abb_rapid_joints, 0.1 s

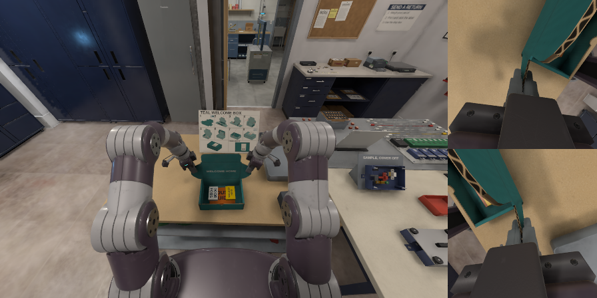R joints -1 42 -9 104 23 41 -92, 511 -126 1029, 7 25 -96, 97 -25 1, 7. L joints 4 28 17 90 22 43 -93, 506 160 1030, 8 -25 -97, -96 -29 -1, 7. Torso joints 764. Base. Camera 27 0 1644, 72 1 -70, 1 -100 0
T_ROB_R: MoveAbsJ [-1.0,41.7,-8.9,104.0,22.6,40.6,-91.7], vmax, fine, tool0;
T_ROB_R: g_MoveTo 7.1;
T_ROB_L: MoveAbsJ [3.5,27.6,17.3,90.5,21.9,42.6,-92.9], vmax, fine, tool0;
T_ROB_L: g_MoveTo 6.9;
Set_torso [763.7];
Set_base [0.0,0.0,0.0];

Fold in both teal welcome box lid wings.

T_ROB_R: MoveAbsJ [-3.7,36.6,-6.8,111.4,23.1,30.5,-69.5], vmax, fine, tool0;
T_ROB_R: g_MoveTo 7.0;
T_ROB_L: MoveAbsJ [0.8,22.0,19.4,98.3,22.1,32.6,-70.8], vmax, fine, tool0;
T_ROB_L: g_MoveTo 6.8;
Set_base [0.0,0.2,0.0];
